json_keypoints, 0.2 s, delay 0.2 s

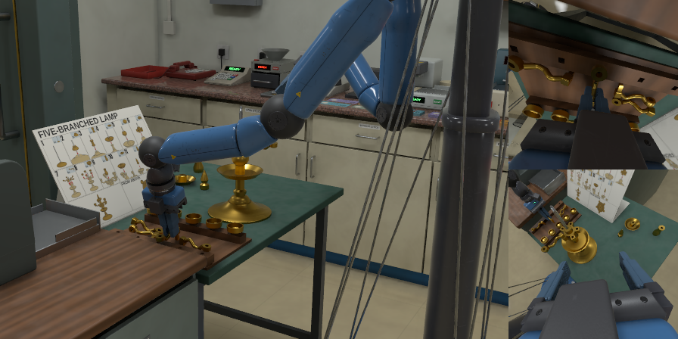R 384 -301 323, 58 39 -71, 56 -83 0, 94. L 569 159 46, -6 -27 -96, 98 -19 -1, 9. Base. Camera -34 1625 673, 25 -93 -28, -96 -26 2
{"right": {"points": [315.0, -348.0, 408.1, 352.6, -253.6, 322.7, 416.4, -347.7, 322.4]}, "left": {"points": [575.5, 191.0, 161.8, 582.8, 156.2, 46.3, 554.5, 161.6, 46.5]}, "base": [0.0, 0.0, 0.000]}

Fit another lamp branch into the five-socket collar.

{"right": {"points": [314.8, -348.1, 408.2, 352.4, -253.6, 322.8, 416.1, -347.7, 322.5]}, "left": {"points": [578.5, 189.7, 197.4, 581.1, 156.2, 81.8, 561.4, 160.5, 81.8]}, "base": [0.1, 0.2, 0.000]}
